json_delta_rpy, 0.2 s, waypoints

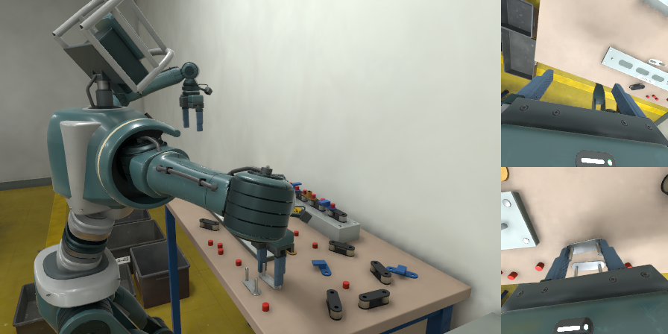R 291 -313 872, 0 1 -100, -3 -100 -1, 57. L 421 365 1130, 0 0 -100, 0 -100 0, 110. Base. Camera -164 -906 1316, 54 80 -25, 83 -56 0

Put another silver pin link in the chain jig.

{"right": {"position": {"x": 0.0, "y": 0.0, "z": 2.0}, "grip": 0.42}, "base": {"forward": -0.1, "left": 0.0, "turn_left": 0.0}}
